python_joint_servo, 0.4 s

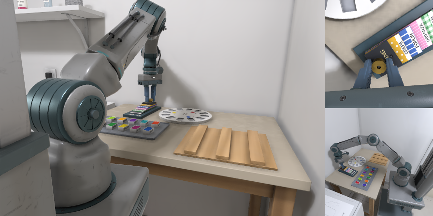R joints 17 52 34 65 -28 71 147, 705 2 51, 0 -1 -100, -76 65 0, 25. Torso joints 404. Base. Camera -296 -246 255, 96 18 -23, 19 -98 1
arm.servo_j([0.290, 0.915, 0.587, 1.132, -0.491, 1.231, 2.558])
arm.gripper.move(0.025)
torso.move(0.404)
base.move(0.000, 0.000, 0.000)

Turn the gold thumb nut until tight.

arm.servo_j([0.285, 0.913, 0.579, 1.132, -0.485, 1.229, 2.587])
arm.gripper.move(0.013)
